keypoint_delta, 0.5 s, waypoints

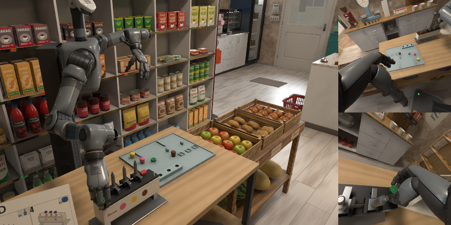R -216 621 704, 0 100 1, 27 1 -96, 25, tips 17 26 123, 25 68 124, 6 68 124, -14 42 56. L -194 396 1466, -34 92 -18, -80 -19 57, 96, tips 17 13 122, 29 -106 123, 6 -107 125, -18 -107 121. Base. Camera 1616, 0 40 92, 100 0 0

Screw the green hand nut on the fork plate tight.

R500500499471499464527499537t500503500i500500501m500498500r500498511 L500500500 B500500500
